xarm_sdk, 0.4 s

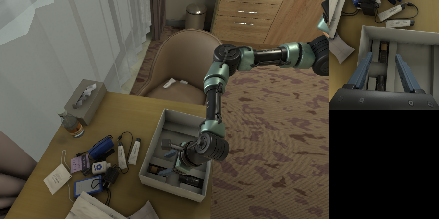R 550 -259 108, 17 -47 -87, -95 -32 -2, 54. Camera 726 -122 740, -47 -35 -81, -59 81 -2
arm.set_servo_cartesian([550.5, -259.2, 108.4, -179.0, -29.9, -71.6])
arm.set_gripper_position(577)

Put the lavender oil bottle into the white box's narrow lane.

arm.set_servo_cartesian([530.0, -247.7, 179.9, -174.0, -29.5, -73.1])
arm.set_gripper_position(849)
